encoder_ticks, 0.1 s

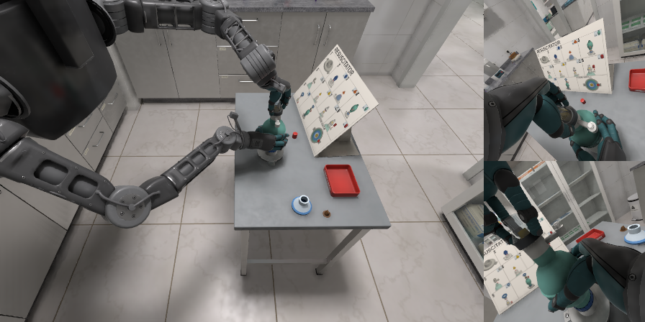R joints 40 3 -74 74 -25 -37 147, 580 210 118, 31 86 -40, 94 -33 0, 86, tips 15 -6 124, 21 98 127, 4 93 126, -13 92 123. L joints 79 37 -83 98 48 -108 113, 579 213 231, -1 0 -100, -51 -86 1, 40, tips 15 -18 125, 23 -73 126, 6 -74 126, -10 -40 66. Torso joints 363. Base. Camera 587 -448 748, -12 61 -78, 98 20 0
2507,2085,1205,2889,1765,1632,3716,86,15,-6,124,21,98,127,4,93,126,-13,92,123,2942,2473,1100,3162,2594,821,3336,40,15,-18,125,23,-73,126,6,-74,126,-10,-40,66,363,0,0,2048

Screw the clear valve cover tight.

2506,2083,1205,2888,1765,1632,3717,71,14,17,126,20,91,128,4,84,125,-13,88,123,2943,2489,1096,3183,2586,845,3303,26,15,-24,124,23,-70,125,6,-71,125,-10,-40,65,363,0,0,2048
